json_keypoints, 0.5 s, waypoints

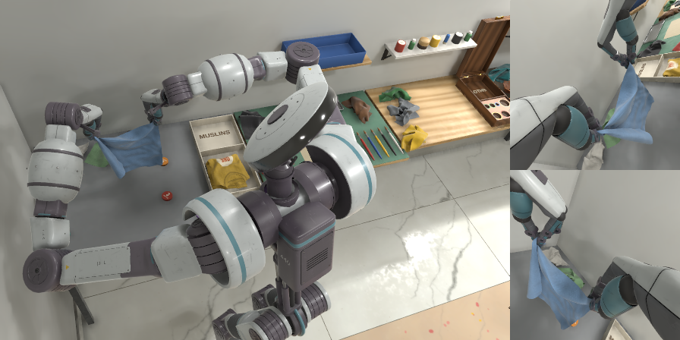R 684 49 338, 1 1 -100, 99 12 1, 0, tips 21 53 152, 30 65 156, 6 55 152. L 732 267 336, 14 6 -99, -68 73 -5, 0, tips 18 -51 153, 30 -61 154, 6 -58 153. Base. Camera -381 511 1531, 45 -42 -78, -58 -81 10
{"right": {"points": [682.8, 48.7, 458.0, 673.6, 48.2, 337.9, 693.4, 50.7, 338.1], "thumb": [20.9, 53.1, 152.4], "index": [30.4, 64.9, 155.6], "middle": [5.7, 54.6, 151.5]}, "left": {"points": [715.8, 260.1, 455.1, 725.4, 274.6, 335.9, 739.0, 260.0, 336.9], "thumb": [18.3, -50.5, 152.9], "index": [30.4, -61.0, 154.4], "middle": [6.2, -58.4, 153.2]}, "base": [0.0, 0.0, 0.000]}

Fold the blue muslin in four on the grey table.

{"right": {"points": [681.8, 47.2, 458.0, 672.4, 46.6, 338.0, 692.3, 49.0, 338.1], "thumb": [25.1, 80.6, 139.8], "index": [28.6, 40.4, 145.1], "middle": [6.8, 50.6, 149.0]}, "left": {"points": [694.3, 259.5, 450.4, 727.8, 275.5, 335.8, 736.0, 257.4, 337.4], "thumb": [25.6, -82.2, 138.3], "index": [28.2, -39.2, 144.4], "middle": [6.9, -50.2, 148.4]}, "base": [0.1, 0.8, 0.000]}
